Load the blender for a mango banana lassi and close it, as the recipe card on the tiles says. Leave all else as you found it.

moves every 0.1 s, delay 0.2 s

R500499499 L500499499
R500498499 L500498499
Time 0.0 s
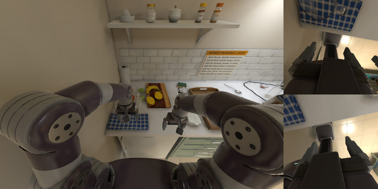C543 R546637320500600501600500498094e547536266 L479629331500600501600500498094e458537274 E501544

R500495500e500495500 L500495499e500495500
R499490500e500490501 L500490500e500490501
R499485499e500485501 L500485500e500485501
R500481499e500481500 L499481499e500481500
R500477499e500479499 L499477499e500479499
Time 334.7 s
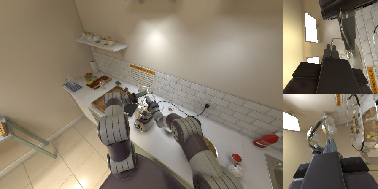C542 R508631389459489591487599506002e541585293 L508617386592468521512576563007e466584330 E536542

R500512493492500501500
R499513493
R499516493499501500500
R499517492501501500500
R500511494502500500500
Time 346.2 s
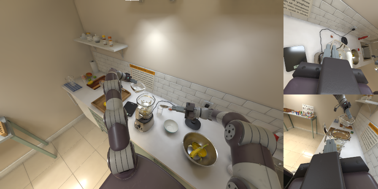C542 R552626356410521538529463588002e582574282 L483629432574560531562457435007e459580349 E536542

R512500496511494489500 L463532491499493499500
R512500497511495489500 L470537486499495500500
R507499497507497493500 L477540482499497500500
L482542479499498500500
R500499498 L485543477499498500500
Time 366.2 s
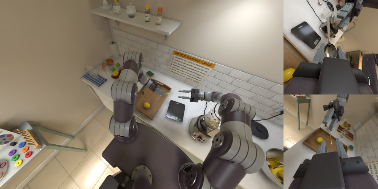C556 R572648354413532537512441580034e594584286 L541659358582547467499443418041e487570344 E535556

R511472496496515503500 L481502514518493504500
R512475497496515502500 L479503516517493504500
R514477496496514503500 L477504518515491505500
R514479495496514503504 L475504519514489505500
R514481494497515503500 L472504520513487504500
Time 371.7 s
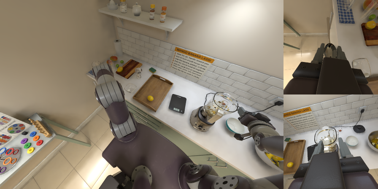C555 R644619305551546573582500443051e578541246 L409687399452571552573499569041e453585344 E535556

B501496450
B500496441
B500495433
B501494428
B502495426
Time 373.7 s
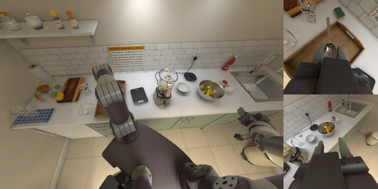C555 R643620303551547573582500443051e576540240 L409688397452571551573500569041e452585339 E535556

B504496427
B504496426
B504497428
B504497433
B503497441
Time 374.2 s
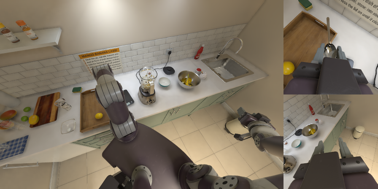C555 R643620303550547573582500443051e575540240 L408688397452571551572500569041e451585339 E535556

B502497450
B502498461
B502499473
B501500487
B503505497
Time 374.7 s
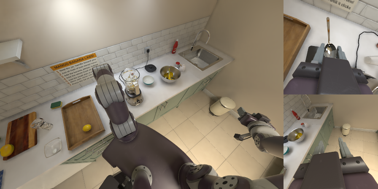C555 R643620304550547573582500443051e575540240 L408688397451571551572500569041e451585339 E535556

B510517501
B518530501
B523537500
B523537500
B519531500
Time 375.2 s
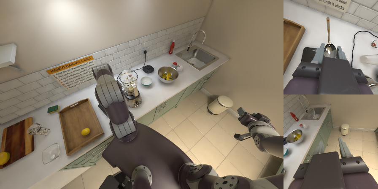C555 R642620305550546573582501443051e574540244 L407686398451571552573500569041e449585343 E535556

B512519500
hold
hold
hold
hold
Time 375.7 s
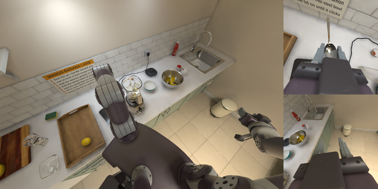C556 R644620301551547572582499443051e577540236 L409689394452572550572500569041e453584334 E535556

hold
hold
hold
hold
hold
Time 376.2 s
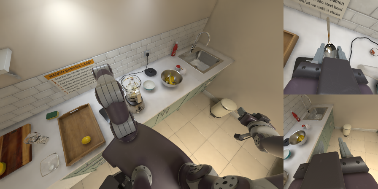C556 R643620303551547573582500443051e576540239 L408688396452571551572500569041e452585338 E535556

E502500
E518497
E547493
E576488
E592486
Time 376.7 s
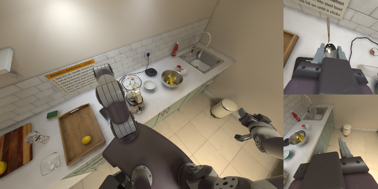C555 R646620298553547571580500440051e575540238 L415688400454571553575500566041e455585342 E537556

E586487
E560491
hold
hold
hold
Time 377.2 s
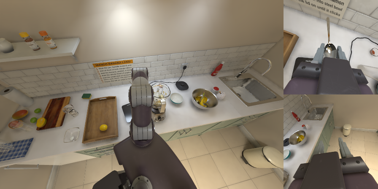C551 R659621233577547543549500413051e571542206 L489689419479571567595500530041e502586349 E561552

hold
hold
hold
Re494505500 L497519504
L494539510500499500500
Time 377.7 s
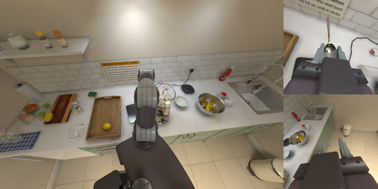C551 R659621229578547541547500412051e570542204 L494689419480571567596500528041e505586348 E562552

L493546512
L494545512
L496545510
L497542508501500500500
L500538506
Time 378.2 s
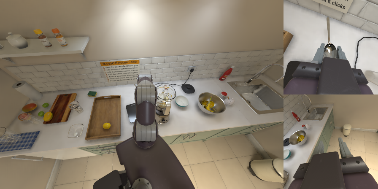C551 R659619229578547541547500412051e569541203 L491709425480572567596500529041e504608355 E562552

L503534504
L504529503
L504524502
L503518500
L502512499
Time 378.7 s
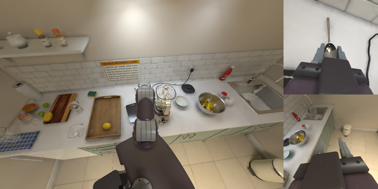C551 R659619229578547541547500412051e569541204 L491729429479571567596500529041e504627357 E562552

L501506499
hold
hold
hold
L500500499
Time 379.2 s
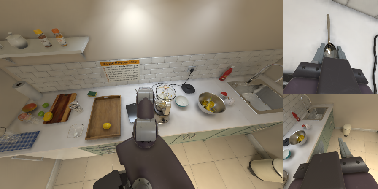C551 R659619229578547541547500412051e569541204 L492734429479571567596500529041e505632357 E562552

L500502499
L500503498
L500502499
L500498499
hold
